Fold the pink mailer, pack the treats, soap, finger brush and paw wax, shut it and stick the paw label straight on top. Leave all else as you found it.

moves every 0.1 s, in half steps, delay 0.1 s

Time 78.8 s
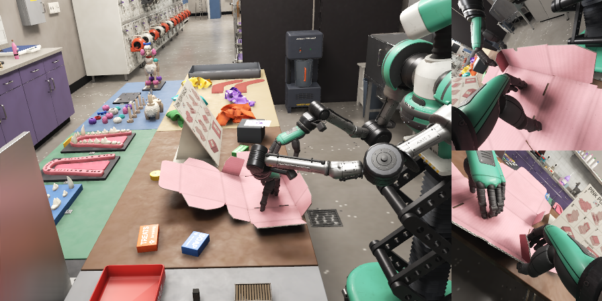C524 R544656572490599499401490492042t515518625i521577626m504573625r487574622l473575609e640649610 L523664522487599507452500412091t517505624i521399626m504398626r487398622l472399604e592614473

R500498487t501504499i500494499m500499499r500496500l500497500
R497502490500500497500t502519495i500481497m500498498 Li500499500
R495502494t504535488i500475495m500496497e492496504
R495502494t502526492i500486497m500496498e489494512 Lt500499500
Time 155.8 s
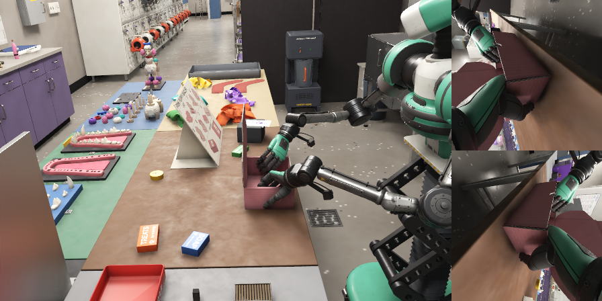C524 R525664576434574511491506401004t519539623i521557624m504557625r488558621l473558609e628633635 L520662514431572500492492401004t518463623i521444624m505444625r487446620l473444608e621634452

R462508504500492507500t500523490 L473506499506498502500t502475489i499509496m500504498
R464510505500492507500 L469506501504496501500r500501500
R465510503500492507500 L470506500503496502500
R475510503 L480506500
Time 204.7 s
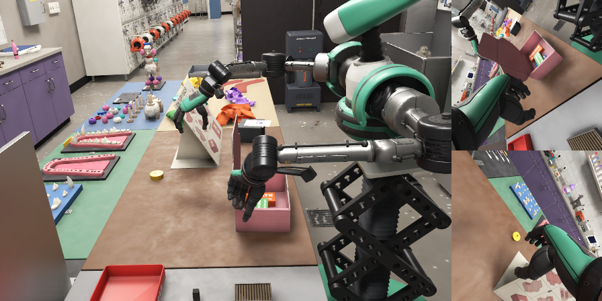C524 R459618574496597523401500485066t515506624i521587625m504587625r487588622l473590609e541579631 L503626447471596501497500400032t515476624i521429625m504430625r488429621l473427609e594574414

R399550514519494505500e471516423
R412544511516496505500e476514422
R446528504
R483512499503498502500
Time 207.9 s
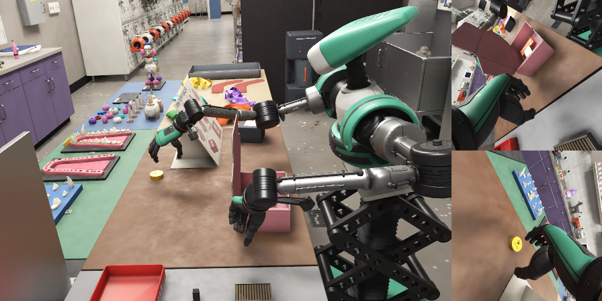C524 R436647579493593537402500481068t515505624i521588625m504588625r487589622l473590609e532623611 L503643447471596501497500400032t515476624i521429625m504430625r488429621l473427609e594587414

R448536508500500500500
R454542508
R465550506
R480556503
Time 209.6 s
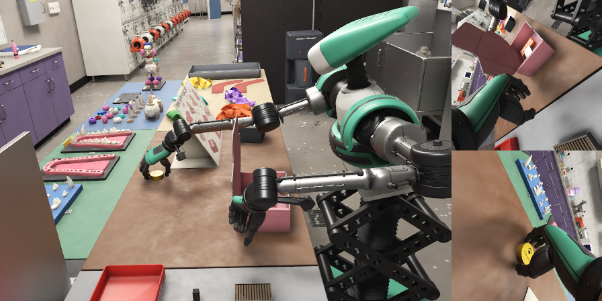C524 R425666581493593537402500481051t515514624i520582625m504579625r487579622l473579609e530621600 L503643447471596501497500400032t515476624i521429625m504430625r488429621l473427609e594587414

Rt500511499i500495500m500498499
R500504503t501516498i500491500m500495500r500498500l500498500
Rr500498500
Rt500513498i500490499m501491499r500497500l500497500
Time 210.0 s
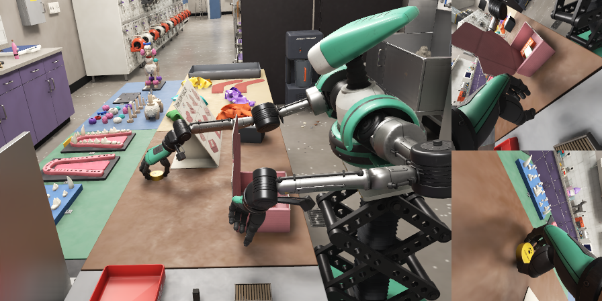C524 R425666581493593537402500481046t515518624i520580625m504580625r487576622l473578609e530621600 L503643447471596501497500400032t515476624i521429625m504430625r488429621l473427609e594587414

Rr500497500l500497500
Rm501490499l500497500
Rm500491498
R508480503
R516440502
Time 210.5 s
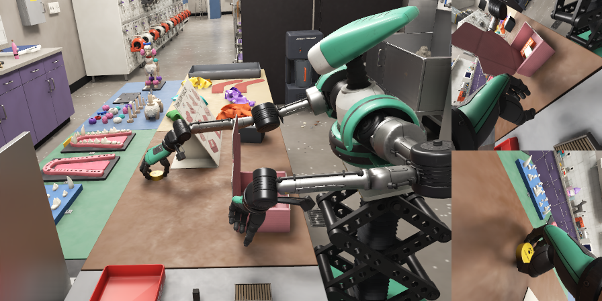C524 R425666581493593537402500481044t516519624i520578625m504579626r487572622l473574609e530621600 L503643447471596501497500400032t515476624i521429625m504430625r488429621l473427609e594587414

R534406501500500497500
R561402499500502497500
R583414500499502494500e512504560
R593424500500504493500e513504555
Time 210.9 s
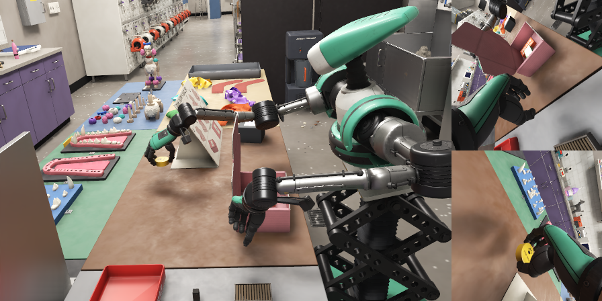C524 R431651581494593536402501481044t516518624i520577625m504579625r487572622l473574609e530621607 L503643447471596501497500400032t515476624i521429625m504430625r488429621l473427609e594587414

R596428500499504492500e511500546
R597432498499504492500
R594428499499504492500
R596428500t499515497i500493499
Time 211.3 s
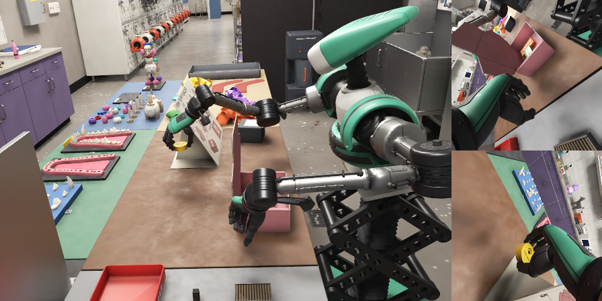C524 R452635580498593536401504484044t516518624i520577625m504579625r487572622l473574609e533623617 L503643447471596501497500400032t515476624i521429625m504430625r488429621l473427609e594587414

R596428500500504493500
R597428498499504492500e498476519
R596430495e497440540
R600436493500504493500e503398565
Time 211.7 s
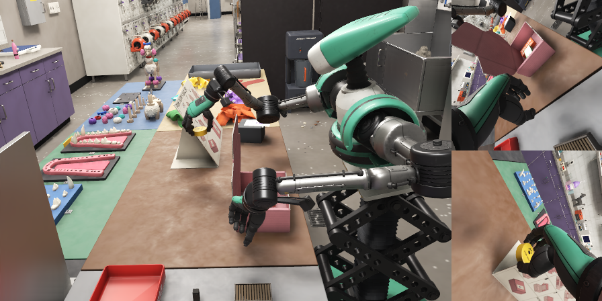C524 R471621579503594534401508486044t515518624i521577625m504579625r487572622l473574609e534621622 L503643447471596501497500400032t515476624i521429625m504430625r488429621l473427609e594587414

R606448490502506494500e511376568
R612460485501508496500e519380557
R615478477501510498500e521396539
R615492472501510498500e518408519
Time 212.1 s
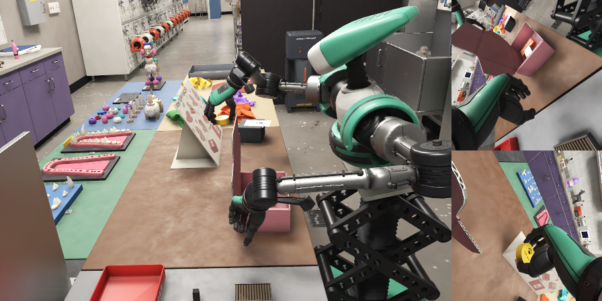C524 R489612577505594535401509489044t515518624i521577625m504579625r487572622l473574609e536600634 L503643447471596501497500400032t515476624i521429625m504430625r488429621l473427609e594587414

R614506466502512501500e515412504
R612512465502512501500e512416491
R610518458502512504500e502420471
R603522450502512504500e494428448
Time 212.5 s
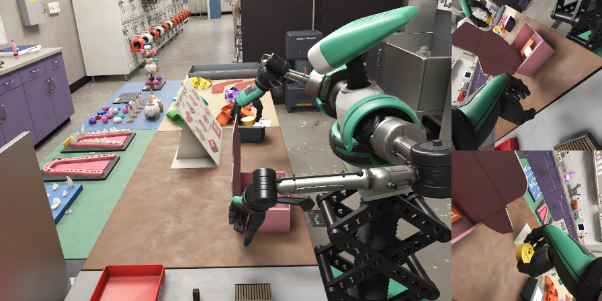C524 R511612570505594535400507496044t515518624i521577625m504579625r487572622l473574609e539582636 L503643447471596501497500400032t515476624i521429625m504430625r488429621l473427609e594587414

R582534435502512504500e489426419
R551546416503512502500e487424395
R520556405503510502500e495424381
R492558401502508501500e505434378
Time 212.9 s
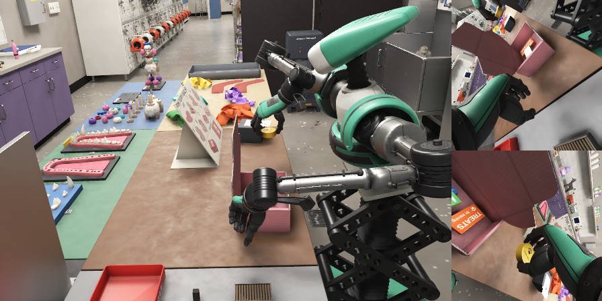C524 R527618556505593536400504504044t515518624i521577625m504579625r487572622l473574609e538568622 L503643447471596501497500400032t515476624i521429625m504430625r488429621l473427609e594587414

R475560403500506503500e503462384
R467558405
R464558405499502504500e471552403
R464558402e462592408
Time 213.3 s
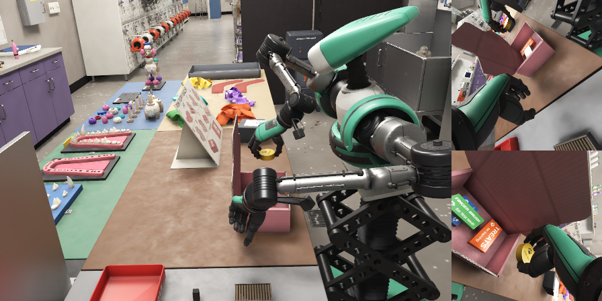C524 R523631534505593537400502509044t515518624i521577625m504579625r487572622l473574609e537560597 L503643447471596501497500400032t515476624i521429625m504430625r488429621l473427609e594587414

R472546421499502502500e470586430
R486524459e485550466
hold
R502500501
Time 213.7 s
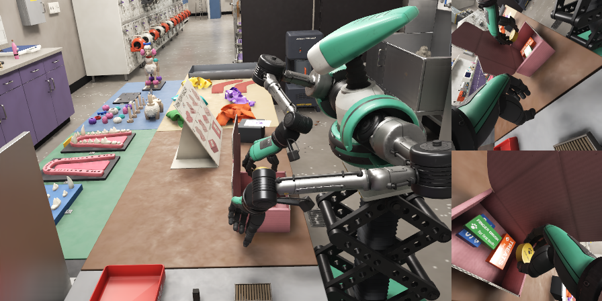C524 R518639522505592538401501510044t515518624i521577625m504579625r487572622l473574609e532574583 L503643447471596501497500400032t515476624i521429625m504430625r488429621l473427609e594587414

hold
R501504498
R502520497t501515497e494520498
R504540498e486548499
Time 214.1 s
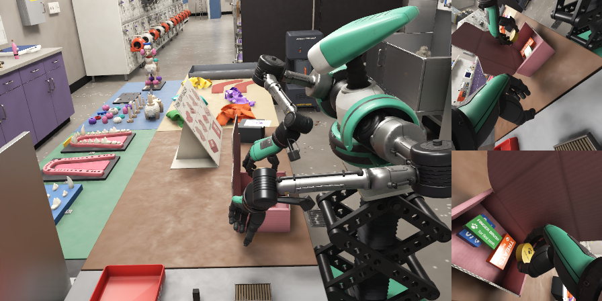C524 R518640522504593537401501510044t515518624i521577625m504579625r487572622l473574609e532574583 L503643447471596501497500400032t515476624i521429625m504430625r488429621l473427609e594587414

R506554499e484560498
R503556500e486564499
R501556498499500502500e490562497
R501554498e492562501
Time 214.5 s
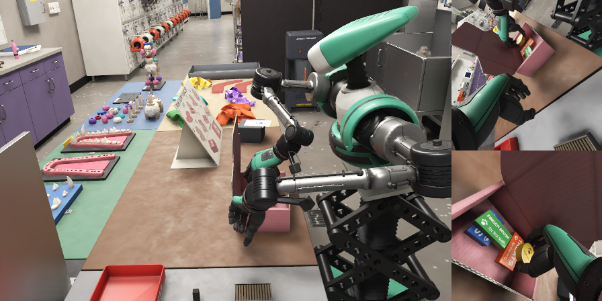C524 R519649522505593537401501510044t515518624i521577625m504579625r487572622l473574609e529585583 L503643447471596501497500400032t515476624i521429625m504430625r488429621l473427609e594587414

R500542500e496550499
R500530500e496538505
R500516500
hold
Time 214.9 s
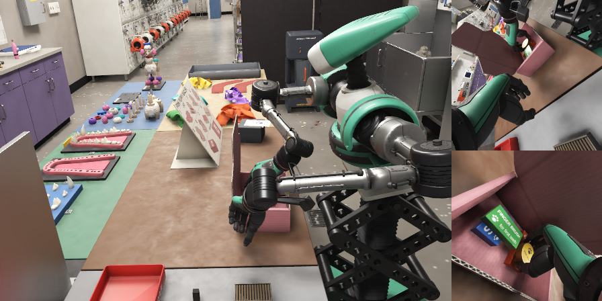C524 R518658522504593537401500510044t515518624i520577625m503578625r487572622l473574609e528595583 L503643447471596501497500400032t515476624i521429625m504430625r488429621l473427609e594587414

hold
Rt500511499i500495500m501494499
Rt500504500i500498500m500498500
Rt500499500i500501500m500501500l500501500
Rt500499500i500502500r500502500l500502500
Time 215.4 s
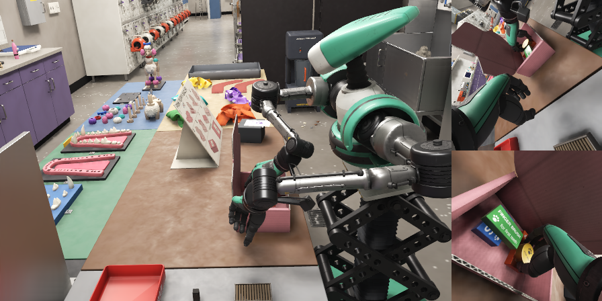C524 R518659522503593537401500510045t515517625i520577625m503579626r487572622l473574609e528596583 L503643447471596501497500400032t515476624i521429625m504430625r488429621l473427609e594587414

Rt500499500i500503500m500502500r500503500l500503500
Rt500498500i500503500m500503500r500504500l500503500
Rt500493500i501507501m500506500r500507500l500507500
Rt500492500i501510501r500511500l500511500
Rt500495500i502512501m501502500r500509500
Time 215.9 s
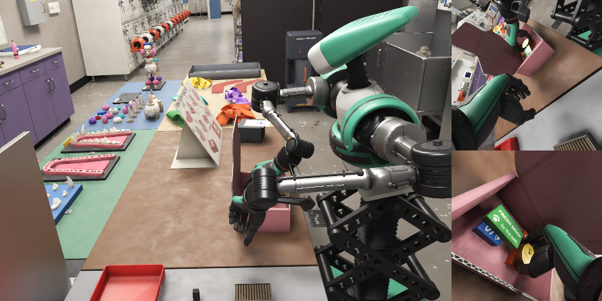C524 R519659521504593537401500510051t515514625i520578625m503582625r487577622l473578609e528596583 L503643447471596501497500400032t515476624i521429625m504430625r488429621l473427609e594587414

Ri502512500
hold
Ri502507499
hold
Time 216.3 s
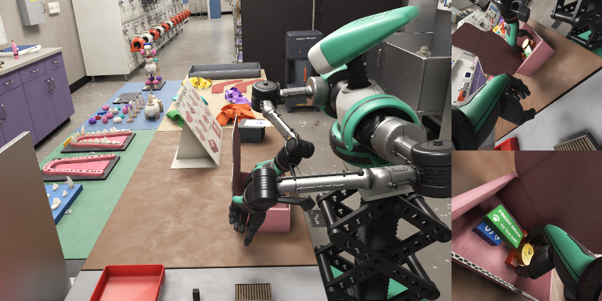C524 R519659522503593537401500510062t515509625i520587626m504585625r487585622l473588609e528596583 L503643447471596501497500400032t515476624i521429625m504430625r488429621l473427609e594587414

hold
Ri502502500
hold
Ri501500501
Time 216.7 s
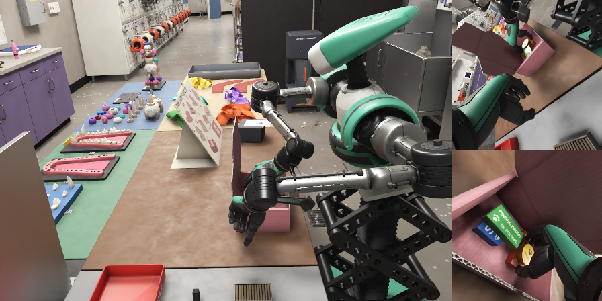C524 R519659522503593537401500510063t515509625i521590625m504585625r487585622l473588609e528596583 L503643447471596501497500400032t515476624i521429625m504430625r488429621l473427609e594587414

Ri501499501
R499480502
R500442503i501498500
R502406504i500497500e502452511
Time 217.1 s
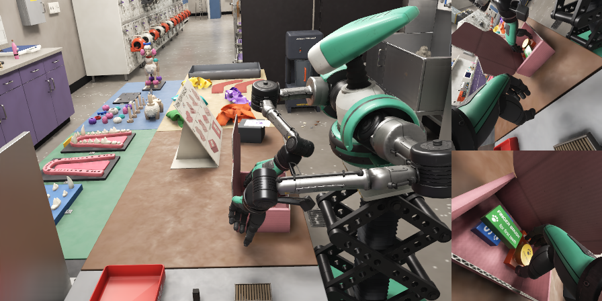C524 R518656522504593537401500510063t515509625i522589626m504585625r487585622l473588609e528596583 L503643447471596501497500400032t515476624i521429625m504430625r488429621l473427609e594587414

R507394508i499496500e508422513
R508416509e511422508
R505456506e509450504
hold
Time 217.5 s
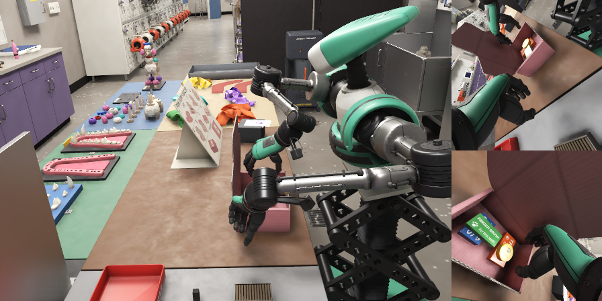C524 R519639523504593536401500510061t515509625i521586626m504585625r487585622l473588609e529583585 L503643447471596501497500400032t515476624i521429625m504430625r488429621l473427609e594587414

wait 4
R502498501
hold
hold
hold
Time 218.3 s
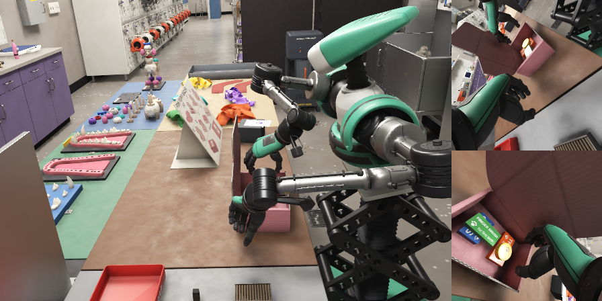C524 R520638523504593537401500510061t515509625i521585626m504585625r487585622l473588609e529581585 L503643447471596501497500400032t515476624i521429625m504430625r488429621l473427609e594587414

R502492501e499508502 L502494501499500502500
R502478501502500501500e502504501 L502478501e504490498
R503458500e509482502 L503458500500500503500e505480496
R503446500e515462504 L503446500e504470498
R503442500e515458504 L503442500e501466498
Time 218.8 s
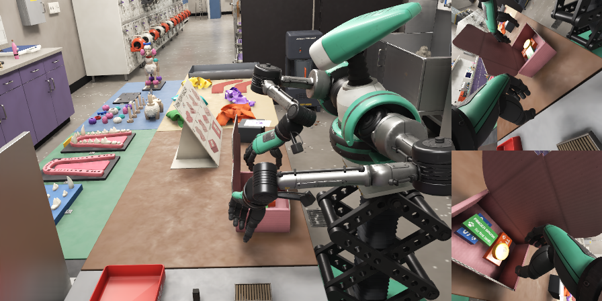C524 R520633523504593538401500510061t515509625i521585626m504585625r487585622l473588609e530580586 L503639447470595501497500400032t515476624i521429625m504430625r488429621l473427609e595585414

R500452500e512466504 L502452501e498472499
R498460499e512472504 L498460503e497474498
R497470500e512470504 L497472500e496472499
R500484500498500499500e509478504 L498484499498500499500e494478501
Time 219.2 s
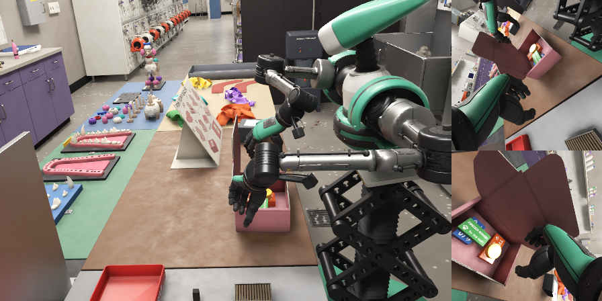C524 R520624523504593538401500510061t515509625i521585626m504585625r487585622l473588609e533573586 L503629447470595501497500400032t515476624i521429625m504430625r488429621l473427609e595579414

R500498500 L500498500
hold
hold
hold
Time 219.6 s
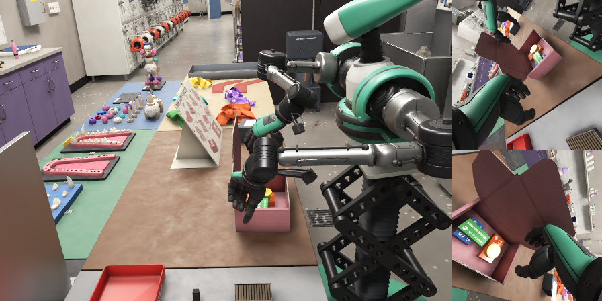C524 R520621523504593537401501510061t515509625i521585626m504585625r487585622l473588609e534570587 L503627447471596500497500400032t515476624i521429625m504430625r488429621l473427609e594576414

hold
hold
B496503500
B490507499
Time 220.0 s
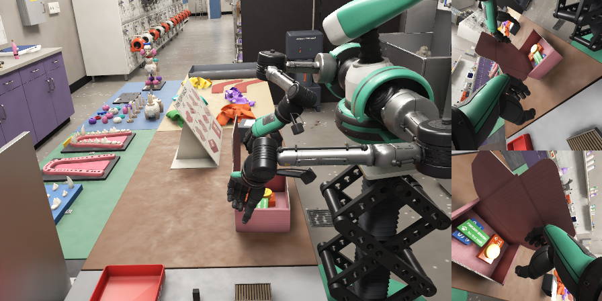C524 R520621523504593537401501510061t515509625i521585626m504585625r487585622l473588609e534570587 L503627447471596500497500400032t515476624i521429625m504430625r488429621l473427609e594576414

B483513497
B477518496
B472523495
B467526495
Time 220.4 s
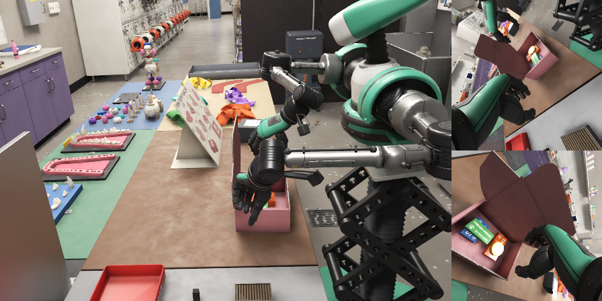C524 R525621520505593537401501511061t515509625i521585626m504585625r487585622l473588609e539570582 L507627444471596500497499400032t515476624i521429625m504430625r488429621l473427609e599576409

B463528494
B461530494
B460532494
B459533494
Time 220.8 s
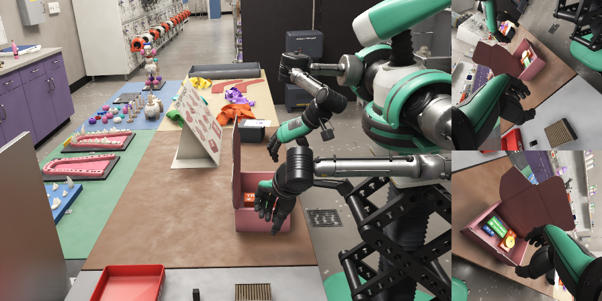C524 R539621509505593537401501512061t515509625i521585626m504585625r487585622l473588609e554570572 L520627433471596501495500400032t515476624i521429625m504430625r488429621l473427609e611576398

B459532494
B462530494
B465527494
B469524495
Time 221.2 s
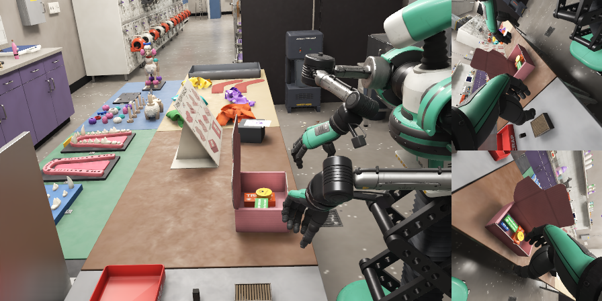C524 R554621496506593537401500514061t515509625i521585626m504585625r487585622l473588609e570570559 L534627421470596502494500400032t515476624i521429625m504430625r488429621l473427609e624576384

B474520496
B480516497
L499500502 B486511498
hold
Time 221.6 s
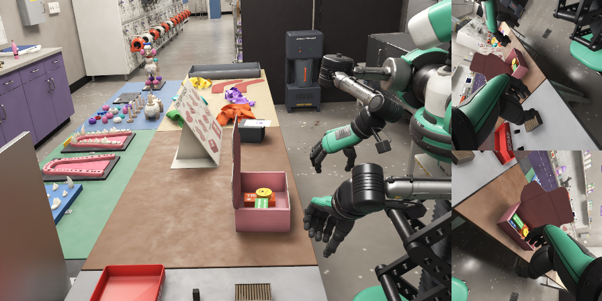C524 R564621488506593537401500515061t515509625i521585626m504585625r487585622l473588609e581570551 L543627413470595502492500400032t515476624i521429625m504430625r488429621l473427609e633576375

hold
hold
hold
hold
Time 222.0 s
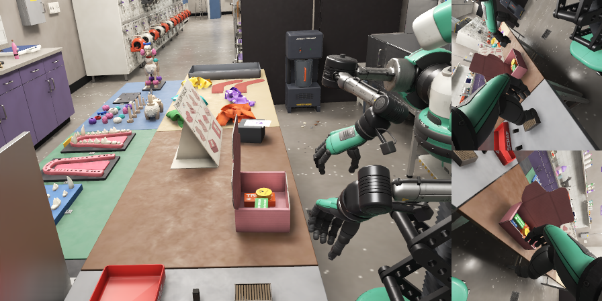C524 R566621487506593537401500515061t515509625i521585626m504585625r487585622l473588609e582570550 L545627412470596502492500400032t515476624i521429625m504430625r488429621l473427609e634576374

hold
R498498499
R474490495492498501500
R422468486475494506500e497508530
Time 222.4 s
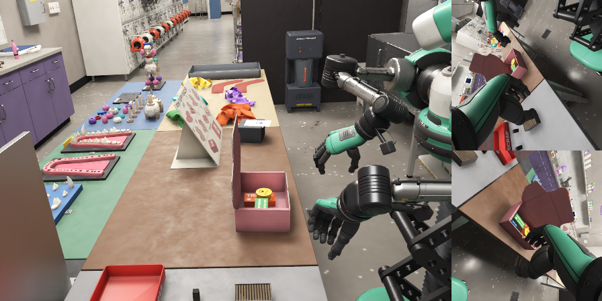C524 R565621487506593537401500515061t515509625i521585626m504585625r487585622l473588609e582570550 L545627412470596502492500400032t515476624i521429625m504430625r488429621l473427609e634576374

R357432490459490514500e496514555
R298398515454488528500e498522576
R263372564457488543500e502524590
R267366612471492551500e508526592
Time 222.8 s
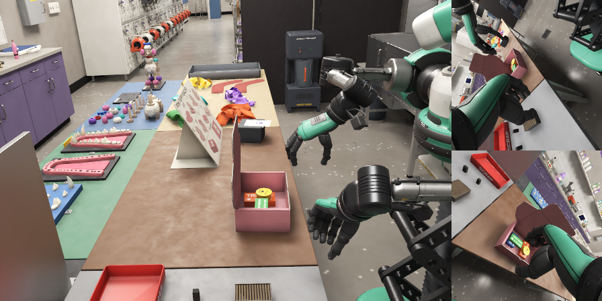C524 R540609486496599516401494510061t515509625i521585626m504585626r487585622l473588609e582572559 L545627412471596502492500400032t515476624i521429625m504430625r488429621l473427609e634576374

R307380635485498549500e512520580
R373416614497500538500e510516556
R439456564e507510530
R481486521500500510500
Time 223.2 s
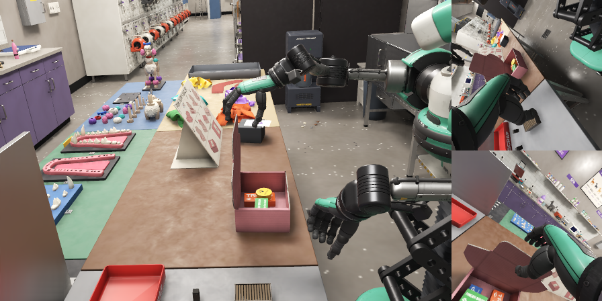C524 R503588507469595503406469509061t515509625i521585626m504585626r487585622l473588609e584576573 L544627412471596502492500400032t515476624i521429625m504430625r488429621l473427609e634576374

hold
hold
R500500500
Rt500503500i500497500m500496500r500496500l500496500 L498500513502500501500
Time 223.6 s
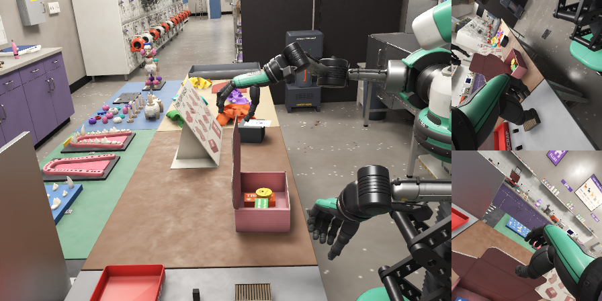C524 R498585512463593504408462509061t515509625i521585626m504585626r487585622l473588609e584577575 L544627412471596502492500400032t515476624i521429625m504430625r488429621l473427609e634576374

Rt500509500i500492500m500490500r500491500l500491500 L485506546505500504500
Rt500511500i500489500m500489500r500489500l499489500 L474512581510500507500
Rt500505500i500496500m500495500r500495500l499496500 L468514599510500510500
Rt500503500i500495500m500497500r500496500l500497500 L467512603512500511500
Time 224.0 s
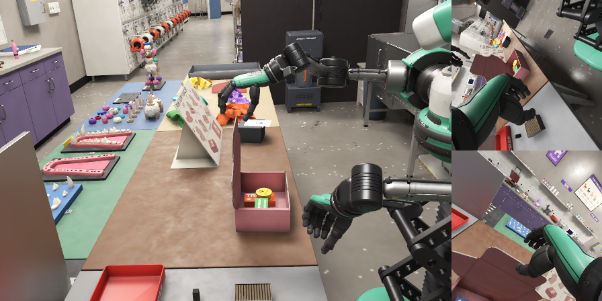C524 R499585512462593504408462509050t515514625i521580626m504578626r487580622l473581609e584577575 L543628418469595504492502400032t515476624i521429625m504430625r488429621l473427609e631579374

Rt500500499 L467512603512500511500
Rt500505499i500495499m500497499l500498500 L467512600512500511500
Rt500502500i500499500m500499500 L468514599510500510500
Rt500504500i500497500m500499500 L468514599512498511500
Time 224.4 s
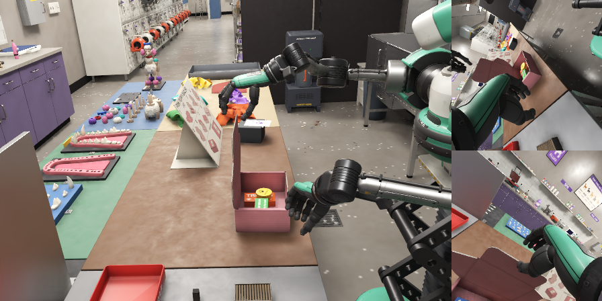C524 R498585512462593504408462509039t515519624i521573626m504573625r487574622l473576609e584577575 L535631441462592512492510401032t515476624i521429625m504430625r488429621l473427609e623590377

Rt500500501i500501500m500501500 L468514601513498510500
L468514601512500511500
Rt500499500 L468514601512500511500e450544540
L468514599512500511500e450540542
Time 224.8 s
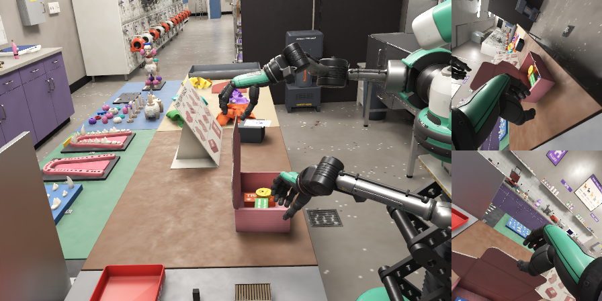C524 R498585512462593504408462509037t515521625i521573625m504573625r487574622l472576609e584577575 L528634462456588519491517402032t515476624i521429625m504430625r488429621l473427609e613601383

L468512599512500511500e452538547
L472512587510500510500
L483508552
L494504518
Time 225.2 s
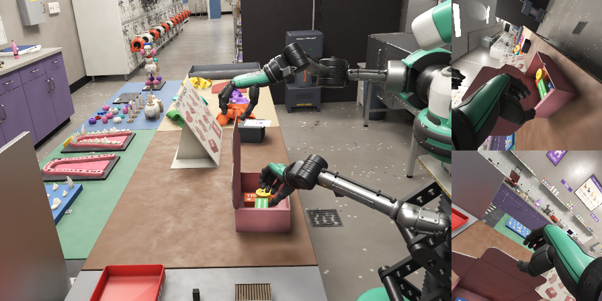C524 R498585512462593504408462509037t515521624i521573625m504573625r487574622l472576609e584577575 L521636481450583525490523403032t515476624i521429625m504430625r488429621l473427609e603608393

hold
hold
R504528498 L505526496
R508556496 L508554496
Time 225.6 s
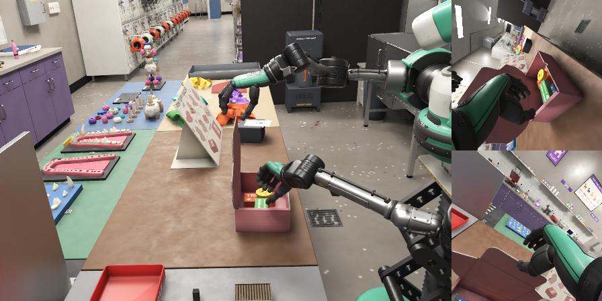C524 R498585512462593504408462509037t515521624i521573625m504573625r487574622l472576609e584577575 L520637484449582526490524404032t515476624i521429625m504430625r488429621l473427609e602609394

R505576496 L507574498
R501566498 L503568500
R501544498 L501544498
R503518500
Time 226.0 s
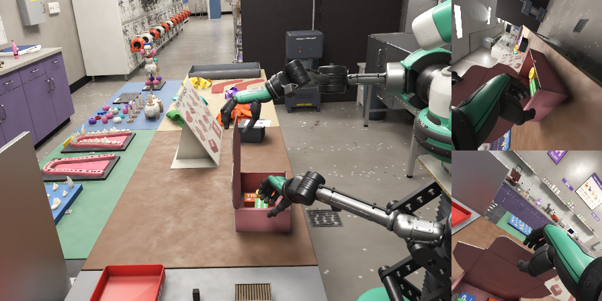C524 R499596511462593504408462509037t515521624i521573625m504573625r487574622l472576609e584583577 L521647483449582526490524404032t515476624i521429625m504430625r488429621l473427609e605614395

hold
hold
R500498500
hold
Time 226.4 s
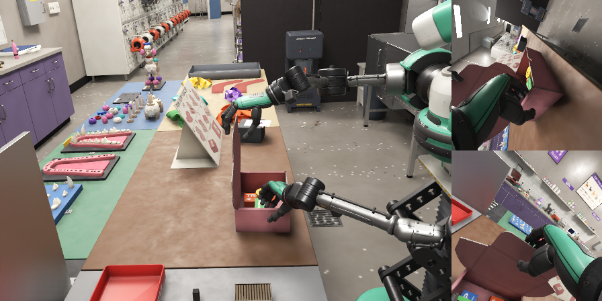C524 R499600511462593504408462509037t515521624i521573625m504573625r487574622l472576609e585585577 L521651483449582526490524404032t515476624i521429625m504430625r488429621l473427609e605614395

hold
R497498500 L499498502
hold
hold
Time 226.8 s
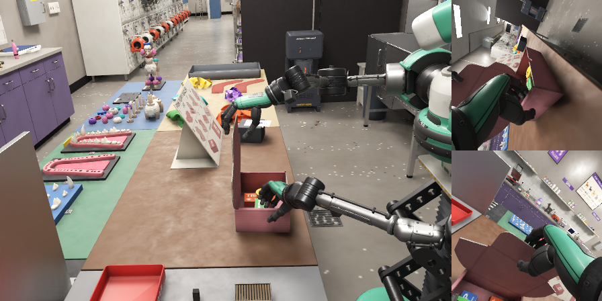C524 R499600511462593504408462509037t515521624i521573625m504573625r487574622l472576609e585585577 L521651483449582526490524403032t515476624i521429625m504430625r488429621l473427609e605614395

hold
Rt500503500i500498500m500498500r500497500l500498500 Lt500498500i500502500m500503500r500503500l500503500
Rt500505500i500495500m500495500r500495500l500495500 Lt500492500i500507500m500508500r500508500l499508500
Rr500495500 Lt500488500i500511500m500512500r500512500l500512500
Rt500504500i500495500m500495500r500495500l500495500 Li500511500m500507500r500510500l500511500
Rt500504500i500495500m500495500r500495500l500495500 Lt500496500i500505500m500505500r500505500l500505500
